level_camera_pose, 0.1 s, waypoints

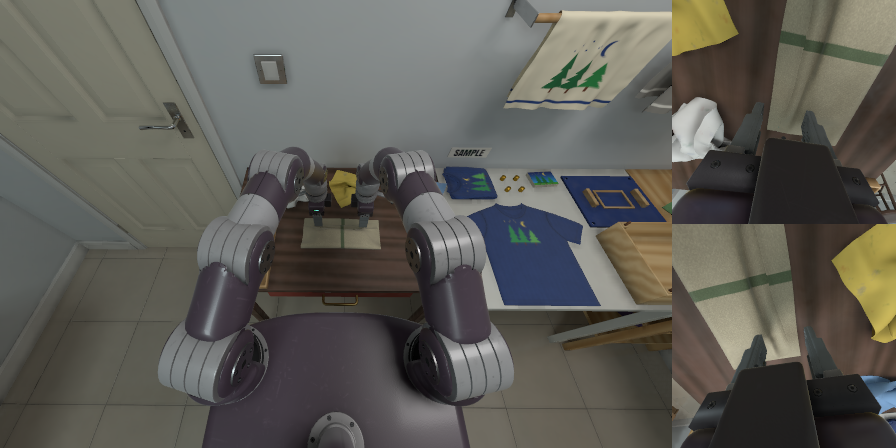R 96 790 533, 0 100 0, 3 0 100, 53. L -61 790 537, 1 100 2, -2 2 -100, 53. Base. Head 0 57. Camera 1618, 0 84 54, 100 0 0
R524698383500600500503500600053 L485698384501600502498502400053 B500500500 E500500

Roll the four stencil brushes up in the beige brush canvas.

R524694381499600496503504600066 L485694382501600497498497400066 B501500500 E505500
